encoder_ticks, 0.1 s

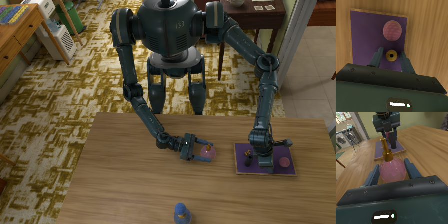R joints 44 -6 -45 46 -75 45 -86, 555 183 41, 16 97 -21, 99 -16 0, 66. L joints 80 39 -94 54 67 -79 -79, 599 430 28, 6 38 -92, 99 -15 0, 46. Torso joints 364. Base. Camera 1007 136 956, -59 -13 -80, -7 99 -11
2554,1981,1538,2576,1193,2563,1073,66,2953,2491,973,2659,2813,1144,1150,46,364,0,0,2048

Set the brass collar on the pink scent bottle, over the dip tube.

2555,1982,1537,2576,1192,2563,1075,56,2953,2492,973,2659,2813,1144,1150,6,364,0,0,2048
